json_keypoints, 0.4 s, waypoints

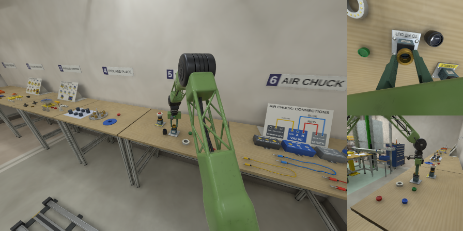R 893 122 78, 0 0 -100, 5 100 0, 37. Base. Camera 31 188 639, 88 -6 -46, -7 -100 0
{"arm": {"points": [892.9, 121.1, 198.4, 891.1, 93.2, 78.3, 893.9, 149.9, 78.5]}, "base": [0.0, 0.0, 0.000]}

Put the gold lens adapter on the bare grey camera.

{"arm": {"points": [892.7, 120.8, 183.2, 889.4, 98.3, 63.2, 895.7, 144.3, 63.3]}, "base": [0.1, 0.1, 0.000]}
